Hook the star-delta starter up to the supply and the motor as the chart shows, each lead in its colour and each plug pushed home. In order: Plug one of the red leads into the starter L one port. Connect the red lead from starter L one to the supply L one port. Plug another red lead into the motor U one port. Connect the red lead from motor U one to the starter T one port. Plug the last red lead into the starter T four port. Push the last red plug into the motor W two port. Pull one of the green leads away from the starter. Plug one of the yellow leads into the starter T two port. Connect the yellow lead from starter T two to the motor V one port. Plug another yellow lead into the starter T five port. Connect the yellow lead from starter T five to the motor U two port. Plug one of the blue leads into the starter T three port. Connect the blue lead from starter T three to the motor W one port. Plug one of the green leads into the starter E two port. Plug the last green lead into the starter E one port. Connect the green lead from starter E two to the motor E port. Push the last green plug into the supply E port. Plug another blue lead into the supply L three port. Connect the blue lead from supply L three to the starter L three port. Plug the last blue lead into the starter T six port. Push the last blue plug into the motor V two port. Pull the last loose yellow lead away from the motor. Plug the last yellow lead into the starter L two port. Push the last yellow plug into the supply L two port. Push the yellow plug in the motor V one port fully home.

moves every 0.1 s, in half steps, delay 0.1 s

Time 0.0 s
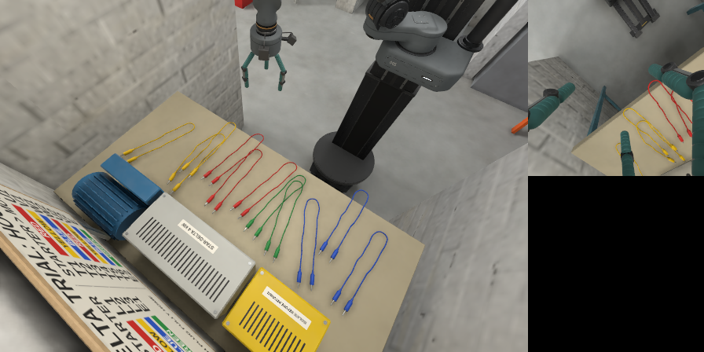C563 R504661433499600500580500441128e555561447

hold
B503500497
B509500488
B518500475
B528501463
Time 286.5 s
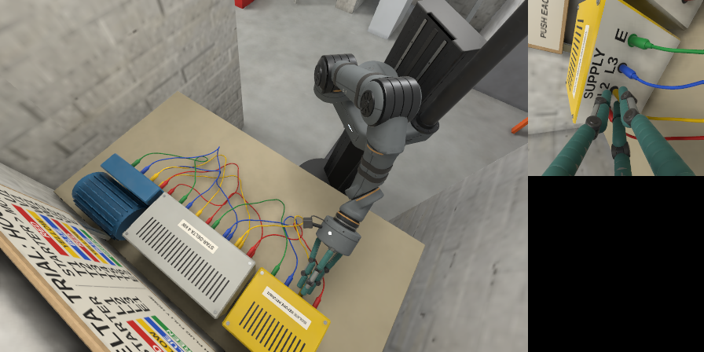C563 R532674254451547427441543568016e565587336

R485496482
R489498488497500503500
R498498495
R502498501
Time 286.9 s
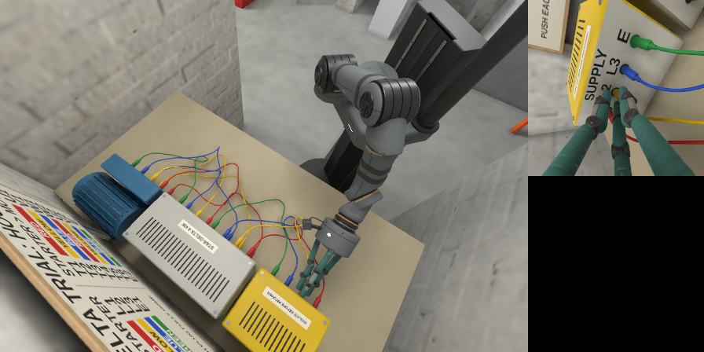C563 R531674253451547427440543568015e565588335

R503498503
hold
hold
R503498503500498500514
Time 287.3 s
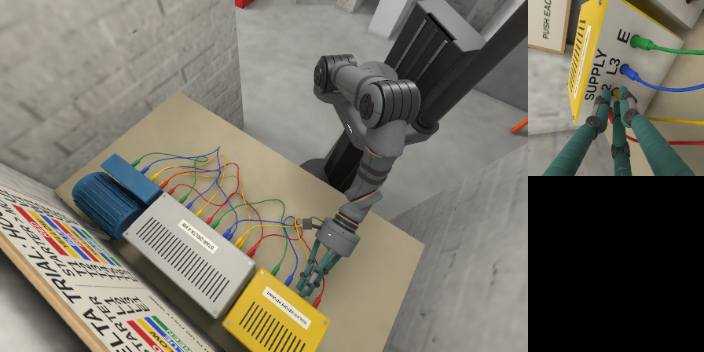C563 R531674253451546426440544567015e565588335

R503498503500498500508
hold
hold
Re503494486
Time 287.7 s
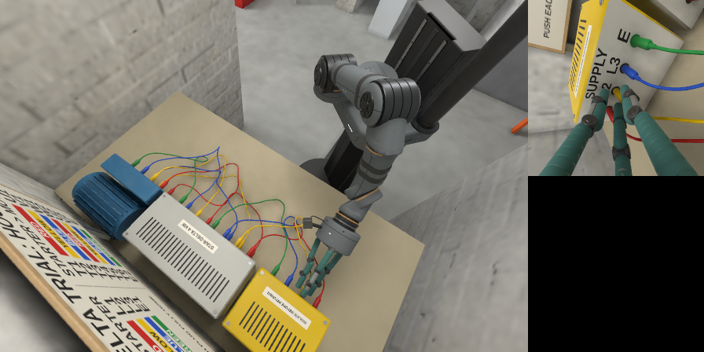C563 R531674253451546426440544567024e565588336

Re505490474
R501500498e506490470
Re506490475
R500500500500502500500e508492475
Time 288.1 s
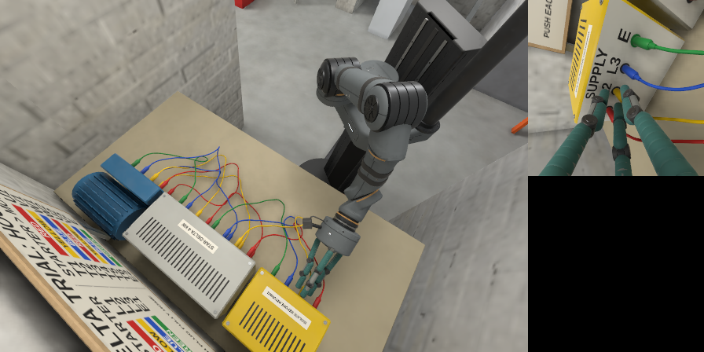C563 R531674253452546426439544566024e566585330

Re508490475
Re508490469
Re508494471
Re507494473
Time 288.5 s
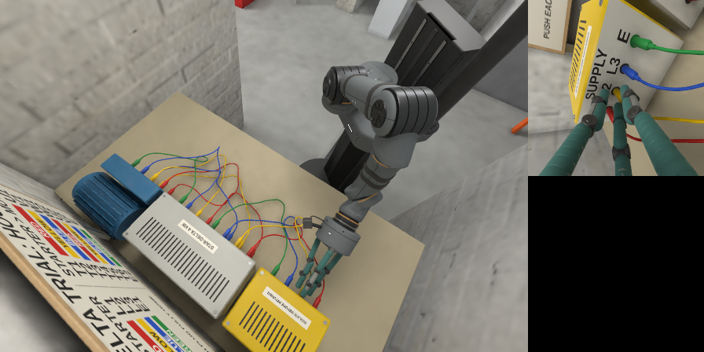C563 R531674253451546426440544567024e567583324

Re506494475
Re506496477
Re506496477
Re505496479
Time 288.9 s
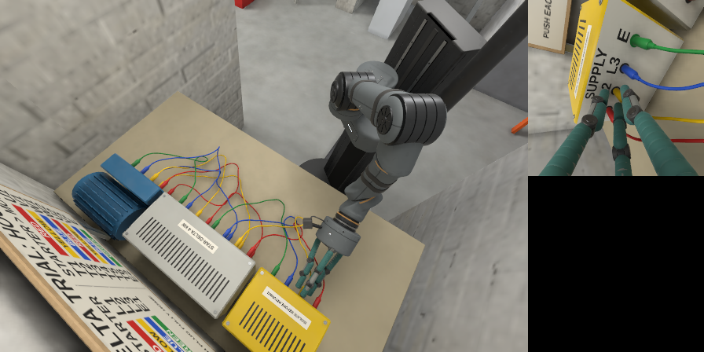C563 R531674253451546426440544567024e568582321

Re505498479
hold
Re504500482
hold
